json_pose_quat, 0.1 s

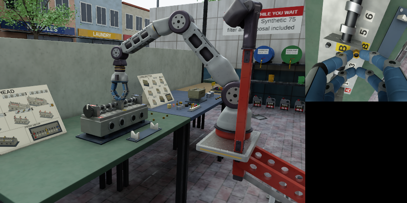R 898 117 197, -3 6 -100, -94 -33 1, 9, tips 18 -11 147, 18 13 146, -18 6 144, -18 -7 144. Base. Camera 57 1088 441, 53 -83 -20, -84 -54 2
{"arm": {"position": [0.898, 0.117, 0.197], "rotation": [0.018, -0.814, 0.579, 0.030], "gripper": 0.009, "thumb": [0.018, -0.011, 0.147], "index": [0.018, 0.013, 0.146], "middle": [-0.018, 0.006, 0.144], "ring": [-0.018, -0.007, 0.144]}, "base": [0.000, 0.000, 0.000]}

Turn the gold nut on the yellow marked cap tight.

{"arm": {"position": [0.896, 0.116, 0.197], "rotation": [0.016, -0.843, 0.537, 0.031], "gripper": 0.000, "thumb": [0.019, -0.005, 0.144], "index": [0.018, 0.005, 0.143], "middle": [-0.018, 0.002, 0.143], "ring": [-0.018, -0.004, 0.143]}}
